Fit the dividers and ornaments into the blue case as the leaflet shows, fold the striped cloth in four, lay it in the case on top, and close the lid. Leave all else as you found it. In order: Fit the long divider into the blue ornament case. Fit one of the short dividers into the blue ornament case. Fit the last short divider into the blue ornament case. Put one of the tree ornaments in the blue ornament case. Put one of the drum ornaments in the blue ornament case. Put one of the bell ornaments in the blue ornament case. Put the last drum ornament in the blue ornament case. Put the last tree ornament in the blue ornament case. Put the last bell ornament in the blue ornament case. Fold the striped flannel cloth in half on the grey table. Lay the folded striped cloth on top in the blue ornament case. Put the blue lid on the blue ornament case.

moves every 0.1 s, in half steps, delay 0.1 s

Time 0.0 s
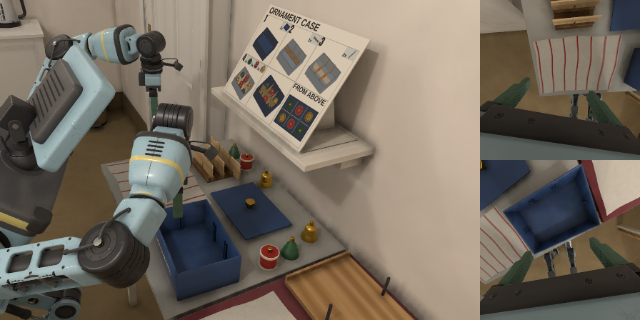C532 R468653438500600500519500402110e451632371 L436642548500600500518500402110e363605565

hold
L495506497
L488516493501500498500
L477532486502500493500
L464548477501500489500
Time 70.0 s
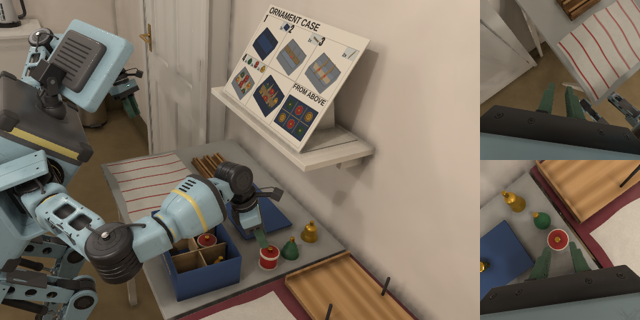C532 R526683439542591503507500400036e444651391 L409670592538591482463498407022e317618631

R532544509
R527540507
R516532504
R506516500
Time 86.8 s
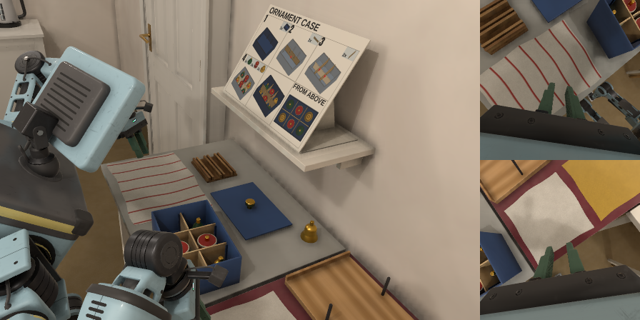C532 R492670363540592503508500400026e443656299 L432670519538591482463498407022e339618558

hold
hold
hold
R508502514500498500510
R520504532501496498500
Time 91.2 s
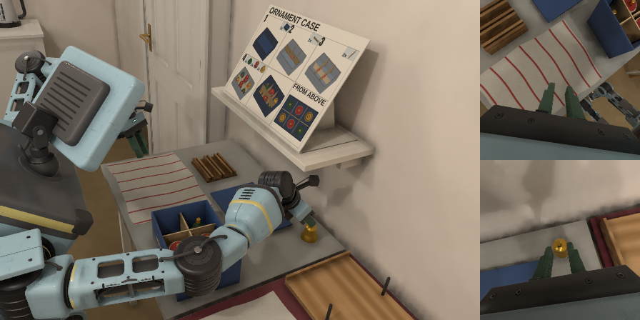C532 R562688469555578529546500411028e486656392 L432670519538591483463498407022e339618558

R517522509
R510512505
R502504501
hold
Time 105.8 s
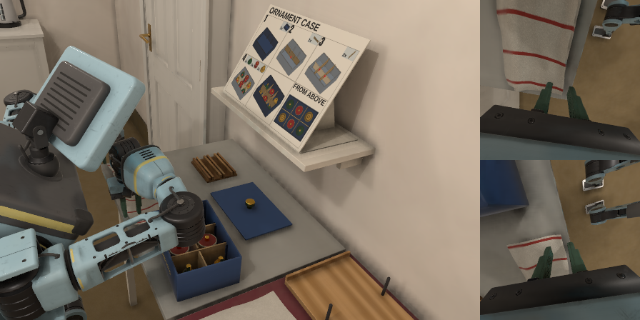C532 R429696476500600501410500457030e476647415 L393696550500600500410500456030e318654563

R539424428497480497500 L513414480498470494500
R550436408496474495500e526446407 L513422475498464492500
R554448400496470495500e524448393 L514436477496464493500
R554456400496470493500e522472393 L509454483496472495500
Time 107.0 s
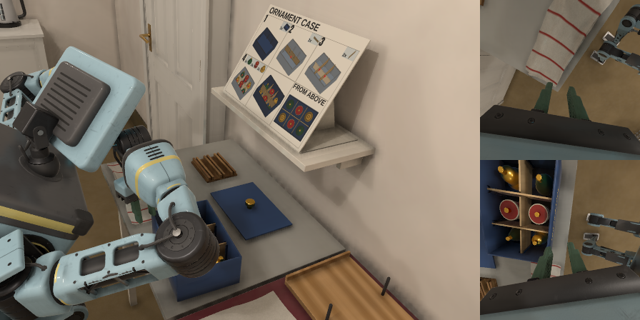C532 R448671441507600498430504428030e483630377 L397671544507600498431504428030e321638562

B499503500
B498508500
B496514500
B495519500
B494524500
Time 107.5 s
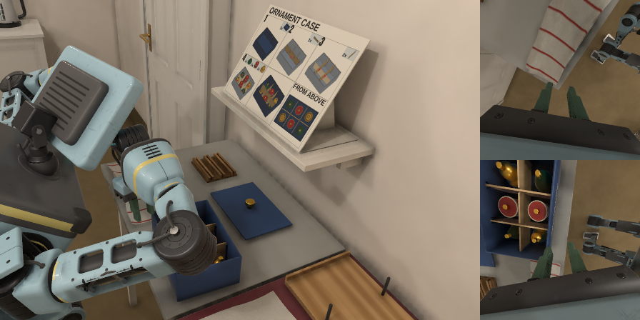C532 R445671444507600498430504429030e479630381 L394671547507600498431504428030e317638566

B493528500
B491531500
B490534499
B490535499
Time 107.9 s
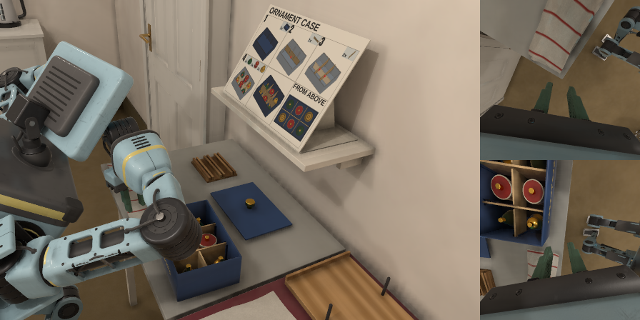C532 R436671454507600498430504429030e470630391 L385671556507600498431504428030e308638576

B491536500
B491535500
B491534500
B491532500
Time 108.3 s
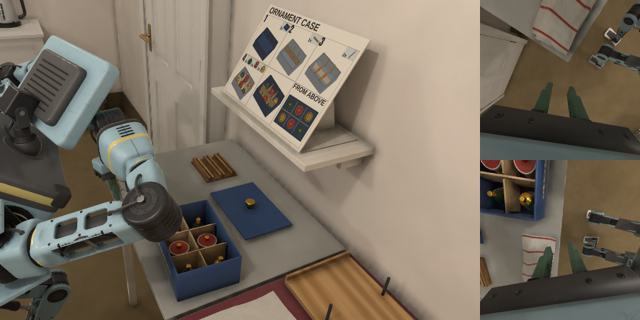C532 R426671466507600498430504429030e459630403 L375671569507600498431504428030e297638588

B492529500
B493526500
B494521500
B495516500
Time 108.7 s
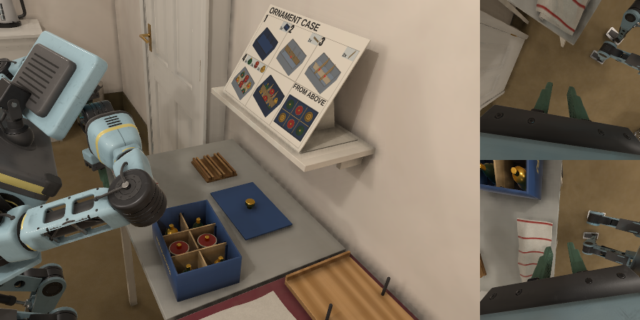C532 R417671475508600498430504429030e451630412 L366671578507600498431504428030e289638597

B497511500
hold
hold
hold
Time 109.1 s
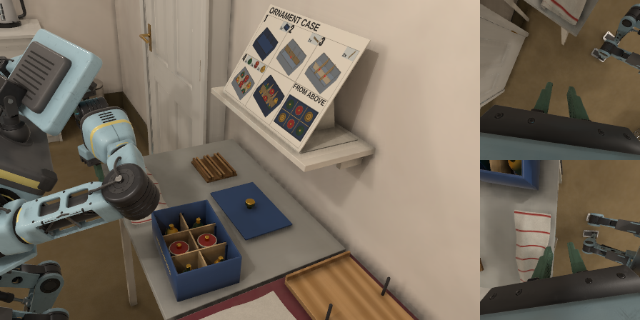C532 R414671478508600498430504429030e449630414 L363671581508600498431504428030e287638599

hold
hold
hold
hold
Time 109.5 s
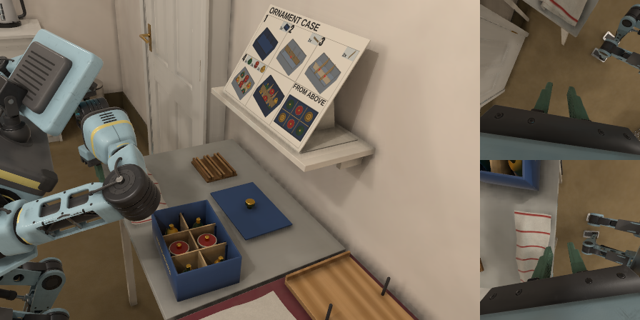C532 R414671478508600498430504429030e449630414 L363671581507600498431504428030e287638599

R500502508500492500515
R501504518499484498500
R502510535499470498500
R502514548499454498500
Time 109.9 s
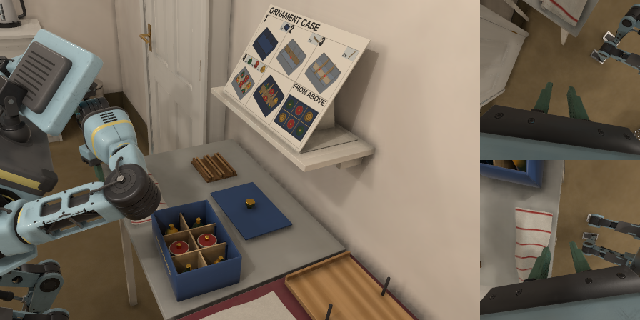C532 R415671481508600499437505423045e449631418 L363671581507600498431504428030e287638599

R501516558499444496500
R502518564498440494500
R503518566498440494500e489498547
R503518566498440494500e483484543
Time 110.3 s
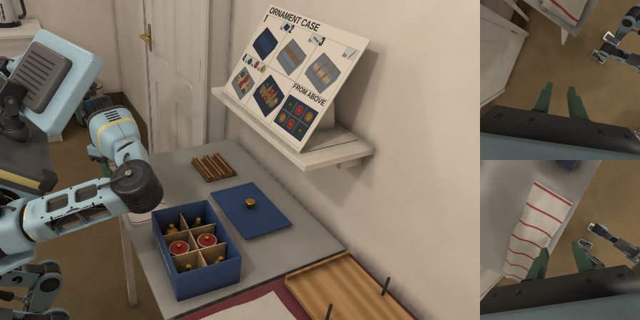C532 R415675494510599502474504403045e448634430 L363671581507600498431504428030e287638599

R503516566500438492500e485496546
R503516566498438492500e488512550
R502518562498444492500e487514548
R501516554498450492500
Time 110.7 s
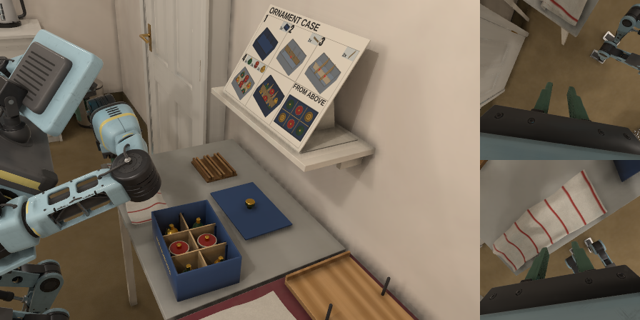C532 R416678507513599505515503401045e446635438 L363671581507600498431504428030e287638599

R501510539498464494500
R501506525499478496500
R501502510499488498500
hold
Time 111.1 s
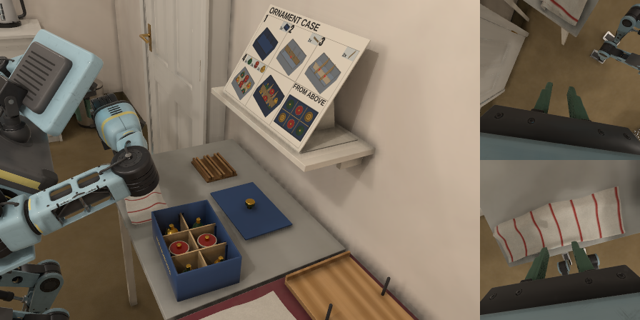C532 R416681516515599507542500409045e444636444 L363671581507600498431504428030e287638599

hold
R500500500
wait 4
R504512501499500502500
R509528503497500505500
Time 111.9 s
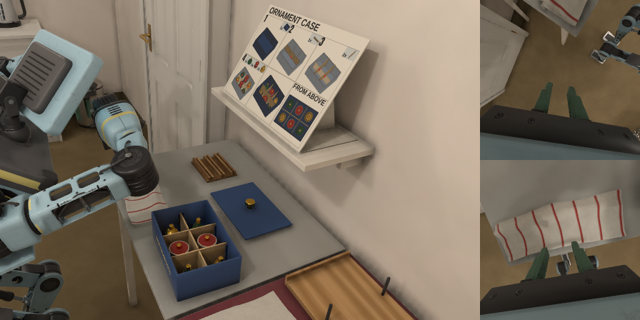C532 R416681516516598508544500410045e444636445 L363671581507600498431504428030e287638599

R519554507495502512500
R526572509492502515500
R528576510492500515500
R524570510494500514500
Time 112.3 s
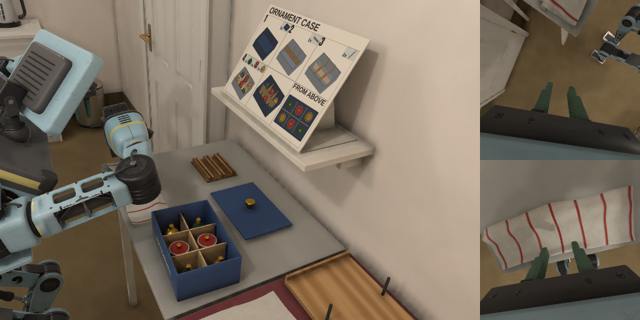C532 R420691517508600504543500410045e446644445 L363671581507600498431504428030e287638599

R514552506497500509500
R509536503497500505500
R502526501
R500520500
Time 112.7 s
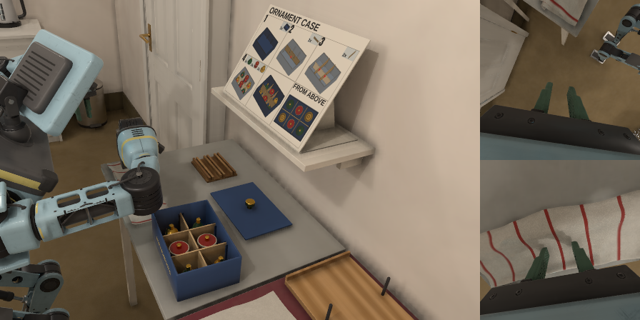C532 R423703519500600500543500410045e447652445 L363671581507600498431504428030e287638599

R500512500
R500506500
hold
hold
R500506500500500500490
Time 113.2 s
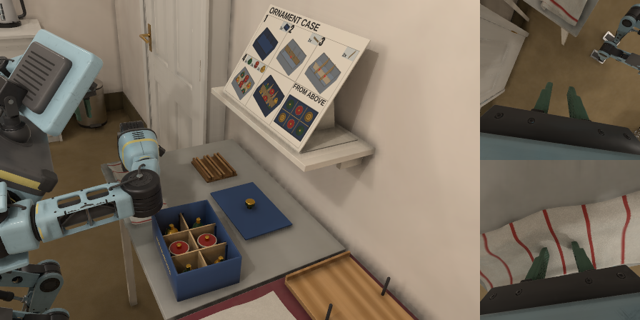C532 R423705519500600500543500410045e447654445 L363671581507600498431504428030e287638599

R502506501500500500490
R502506501500500500490
R502506501500500500490
R504506501500500500490
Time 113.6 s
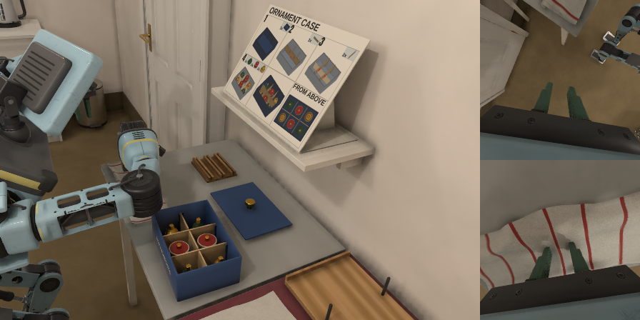C532 R424705519500600500543500410028e447654446 L363671581507600498431504428030e287638599

R504506501500500500490
R504506501500500500490
R502506501500500500492
R502506501500500500492
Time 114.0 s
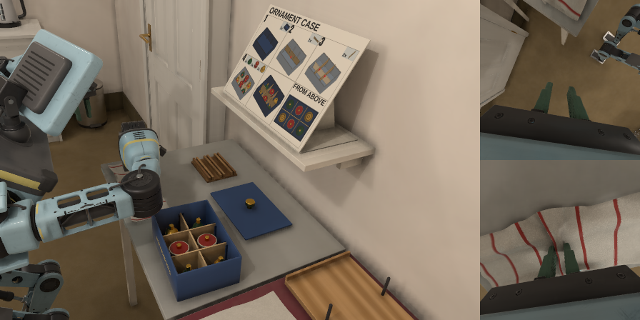C532 R424705519500600500543500410011e447654445 L363671581507600498431504428030e287638599

R501506502500500500495
R500506500500500500495
R500506500500500500495
R500504500500500500495
R498492499
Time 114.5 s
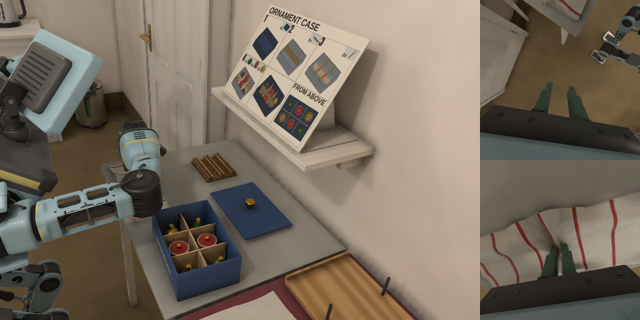C532 R424705519500600500543500410008e447654446 L363671581507600498431504428030e287638599

R495474497
R493450498503500495500
R496430499503500491500
R498408499507500488500e492438494
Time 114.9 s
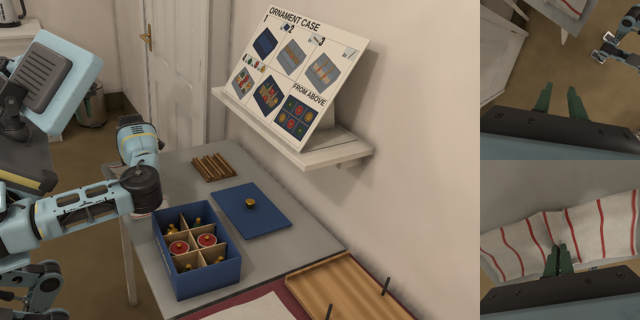C532 R423695519503600502543500410004e446648445 L363671581507600498431504428030e287638599

R498392501510500484500
R500386500509500483490
R501388498509500481500
R510394491509500481500
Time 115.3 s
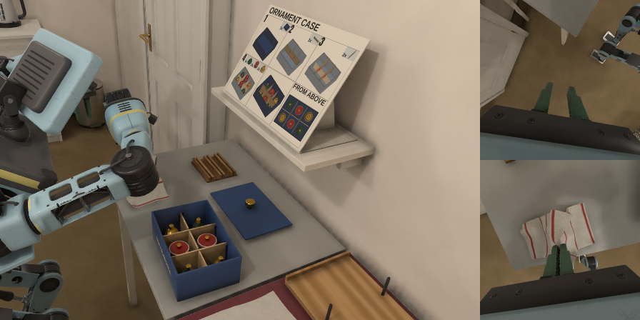C532 R424671519516598509543501410003e443633444 L363671581507600498431504428030e287638599

R520406477507500483500
R541426456507502488500
R561448440506502492500
R573466430503502495500
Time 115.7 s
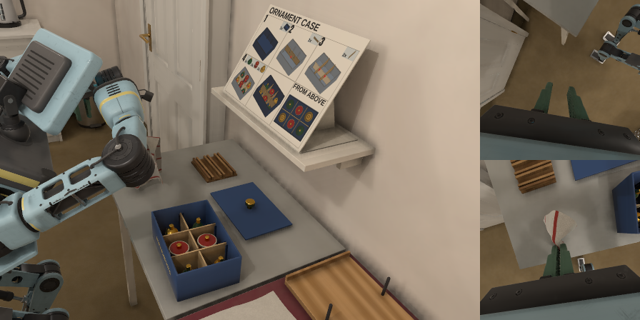C532 R432655510526596514543502410003e444625434 L363671581507600498431504428030e287638599

R576474425503502495500e519498417
R574478426503502495500
R569480429501502496500
R553484447
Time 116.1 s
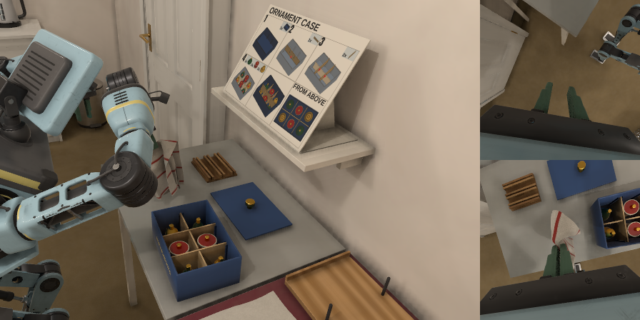C532 R446650496529594516542502409003e447625420 L363671581507600498431504428030e287638599

R534490467499500498500
R517496487
R505500496
hold
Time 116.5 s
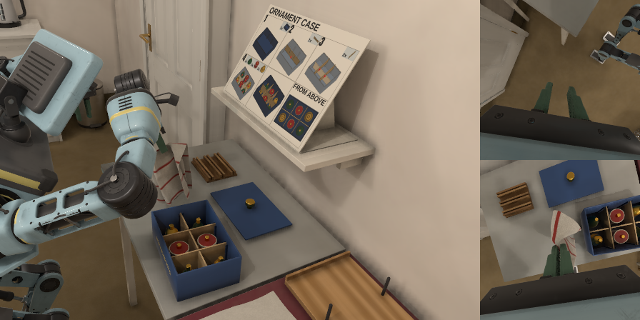C532 R452648490530594516542502409003e448627411 L363671581507600498431504428030e287638599

hold
hold
hold
hold
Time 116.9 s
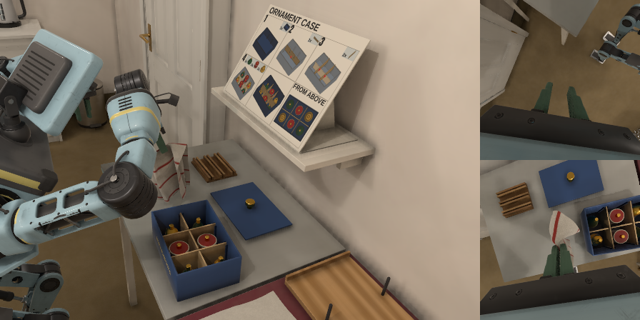C532 R452648490530594516542502409003e448627411 L363671581507600498431504428030e287638599

hold
hold
hold
hold
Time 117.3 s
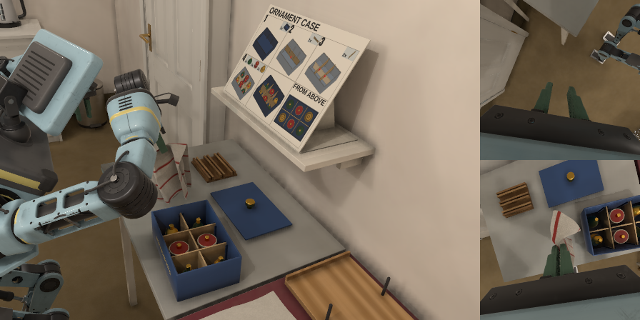C532 R452648490530594516542502409003e448627412 L363671581507600498431504428030e287638599

hold
hold
hold
hold
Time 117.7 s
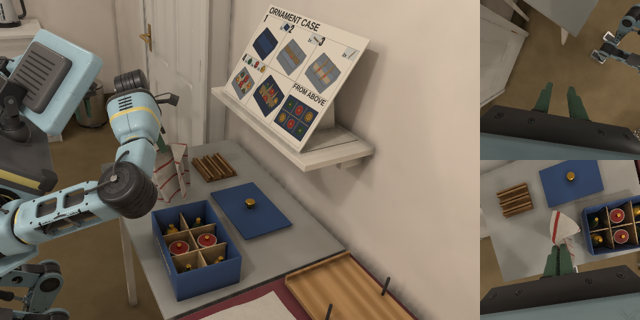C532 R452648490530594516542502409003e448627412 L363671581507600498431504428030e287638599

hold
hold
hold
hold
